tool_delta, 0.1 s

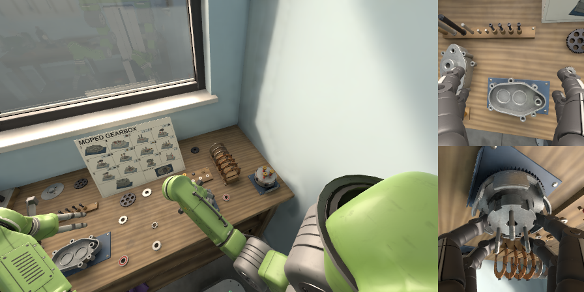R -66 700 368, 25 89 38, -81 -1 58, 55, tips 18 -34 147, 18 37 147, -18 22 144, -18 -21 145. L -554 609 197, -29 91 30, 89 15 43, 126, tips 18 74 147, 18 -74 147, -18 -74 147, -18 74 147. Base. Camera 773, 0 72 70, 100 0 0

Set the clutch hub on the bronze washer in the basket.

R500500499500500500486t500501500i500498500m500499500r500501500 B500500500
